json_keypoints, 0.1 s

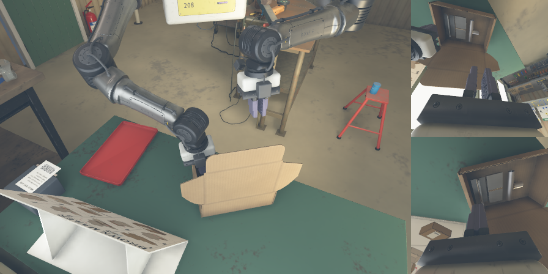R 573 -109 978, 0 15 -99, -1 99 15, 0. L 558 47 1163, 17 5 -98, -2 100 5, 13. Base. Camera 1081 -188 1605, -71 13 -70, 18 98 -1
{"right": {"points": [573.2, -126.1, 1097.0, 573.3, -118.6, 976.8, 573.1, -98.8, 979.7]}, "left": {"points": [537.4, 41.5, 1280.6, 558.1, 63.6, 1163.3, 558.7, 30.9, 1161.8]}, "base": [0.0, 0.0, 0.000]}

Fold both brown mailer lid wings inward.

{"right": {"points": [576.6, -192.2, 1113.9, 576.7, -164.7, 996.6, 576.4, -145.2, 1003.0]}, "left": {"points": [559.0, 22.4, 1256.8, 588.1, 33.7, 1140.5, 588.5, 13.4, 1140.3]}, "base": [0.1, 0.0, 0.000]}
